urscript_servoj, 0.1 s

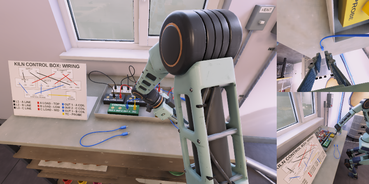R joints -20 30 2 115 -47 70 -34, 423 -44 63, -5 -74 -67, 100 -7 0, 17. Torso joints 242. Base. Camera 5 142 589, 77 6 -63, 8 -100 0
servoj([-0.3478, 0.5151, 0.0429, 2.0021, -0.8125, 1.2280, -0.5883])
rq_move(224)
set_torso([0.242])
set_base([0.000, 0.000, 0.0000])

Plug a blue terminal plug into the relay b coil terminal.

servoj([-0.3374, 0.5112, 0.0369, 2.0132, -0.8221, 1.2145, -0.5914])
rq_move(207)
